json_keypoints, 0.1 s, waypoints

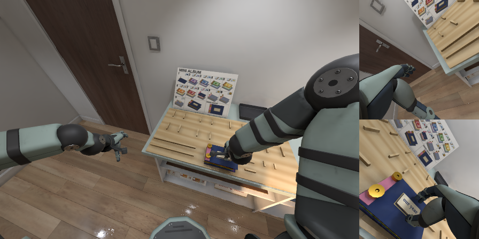R 420 -252 74, 0 -3 -100, 92 -40 2, 40, tips 13 13 105, 20 66 106, 5 66 105, -8 34 55. L 458 247 117, -1 1 -100, -100 -1 1, 81, tips 13 25 94, 18 -104 95, 4 -105 96, -11 -105 93. Base. Camera 135 -4 616, 71 -4 -71, -6 -100 0
{"right": {"points": [419.5, -248.1, 194.0, 392.3, -239.9, 73.7, 447.3, -264.1, 74.6], "thumb": [12.9, 13.1, 104.8], "index": [19.7, 65.8, 105.8], "middle": [5.3, 65.8, 105.3], "ring": [-8.2, 34.0, 55.0]}, "left": {"points": [459.0, 246.3, 236.9, 407.3, 246.7, 117.6, 507.9, 247.6, 116.4], "thumb": [13.1, 25.5, 93.8], "index": [18.0, -103.7, 95.0], "middle": [3.7, -105.0, 95.7], "ring": [-10.9, -105.0, 92.5]}, "base": [0.0, 0.0, 0.000]}

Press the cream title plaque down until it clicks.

{"right": {"points": [421.5, -248.2, 194.0, 398.4, -241.8, 73.7, 445.2, -262.4, 74.5], "thumb": [12.9, 19.1, 104.8], "index": [19.7, 58.8, 105.8], "middle": [5.3, 59.8, 105.3], "ring": [-8.2, 34.2, 54.2]}, "left": {"points": [458.9, 246.1, 237.0, 407.1, 246.5, 117.6, 507.7, 247.4, 116.4], "thumb": [13.0, 26.0, 93.7], "index": [17.9, -103.0, 94.7], "ring": [-10.8, -104.2, 93.2]}, "base": [-0.1, 0.1, 0.000]}
